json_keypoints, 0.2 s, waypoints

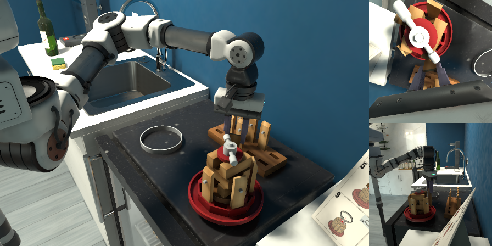R 653 -167 160, 0 0 -100, -49 87 0, 29. Base. Camera 175 -510 568, 56 63 -54, 75 -67 0
{"arm": {"points": [652.6, -166.7, 280.1, 664.8, -188.0, 160.1, 641.0, -145.3, 160.0]}, "base": [0.0, 0.0, 0.000]}

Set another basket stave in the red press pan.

{"arm": {"points": [646.7, -169.8, 279.1, 656.0, -186.5, 159.1, 637.5, -153.4, 159.1]}, "base": [0.0, -0.1, 0.000]}
